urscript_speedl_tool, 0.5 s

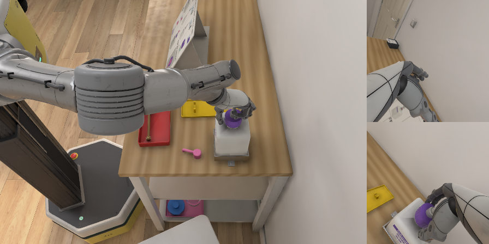R 102 740 546, -1 100 -2, 96 1 27, 63, tips 12 11 134, 26 90 136, 7 90 135, -11 44 71. L -101 477 1022, 73 34 -59, -56 -19 -81, 104, tips 9 10 133, 25 -112 135, 7 -113 135, -11 -113 131. Base. Camera 927, -6 81 58, 100 8 0

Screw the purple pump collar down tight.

speedl(in_tool([-0.001, 0.002, -0.001, 0.00, 0.01, -0.51]), a=5) # right
rq_move(144) # right
set_thumb([0.002, 0.014, 0.000]) # right
set_index([0.000, -0.019, 0.000]) # right
set_middle([0.000, -0.018, 0.000]) # right
set_ring([0.000, 0.000, 0.000]) # right
speedl(in_tool([0.000, 0.000, 0.001, 0.00, 0.00, 0.00]), a=5) # left
rq_move(0) # left
set_thumb([0.000, 0.000, 0.000]) # left
set_index([0.000, 0.000, 0.000]) # left
set_middle([0.000, 0.000, 0.000]) # left
set_ring([0.000, 0.000, 0.000]) # left
set_base([0.000, 0.000, 0.000])
